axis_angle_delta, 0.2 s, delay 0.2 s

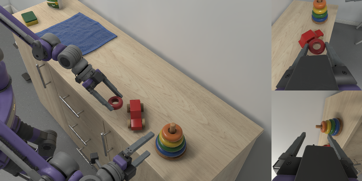R 622 -345 159, 71 68 -19, -14 -13 -98, 80. L 513 -102 96, 64 -37 -67, -50 -87 0, 59. Camera 577 -827 930, 2 68 -73, 100 -5 -2

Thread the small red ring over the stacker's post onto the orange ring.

right position: 0.0 0.0 0.0
left position: 7.2 -5.5 4.4; rotation: -0.54 -0.84 0.05 0.4; gripper: 5.4
